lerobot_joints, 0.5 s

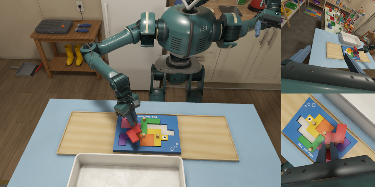R joints 71 61 -69 101 -94 77 -16, 502 -267 103, 21 27 -94, 81 -59 2, 13. L joints 104 130 -40 144 -51 70 22, 237 331 385, 84 -23 -50, -17 -97 17, 110. Torso joints 403. Base. Camera 1092 -220 847, -72 -2 -69, -3 100 0
{"right_j1.pos": 70.8, "right_j2.pos": 60.8, "right_j3.pos": -68.6, "right_j4.pos": 101.0, "right_j5.pos": -93.5, "right_j6.pos": 76.8, "right_j7.pos": -16.5, "right_grip.pos": 12, "left_j1.pos": 103.8, "left_j2.pos": 130.2, "left_j3.pos": -40.1, "left_j4.pos": 143.8, "left_j5.pos": -50.9, "left_j6.pos": 70.2, "left_j7.pos": 22.1, "left_grip.pos": 100, "t1.pos": 402.7, "forward.pos": 0.0, "left.pos": 0.0, "turn_left.pos": 0.0}

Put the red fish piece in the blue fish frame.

{"right_j1.pos": 71.7, "right_j2.pos": 50.7, "right_j3.pos": -69.1, "right_j4.pos": 98.8, "right_j5.pos": -86.3, "right_j6.pos": 84.6, "right_j7.pos": -49.6, "right_grip.pos": 0, "left_j1.pos": 103.9, "left_j2.pos": 130.3, "left_j3.pos": -40.2, "left_j4.pos": 143.8, "left_j5.pos": -50.9, "left_j6.pos": 70.1, "left_j7.pos": 22.1, "left_grip.pos": 100, "t1.pos": 402.8, "forward.pos": -0.1, "left.pos": -0.1, "turn_left.pos": 0.0}
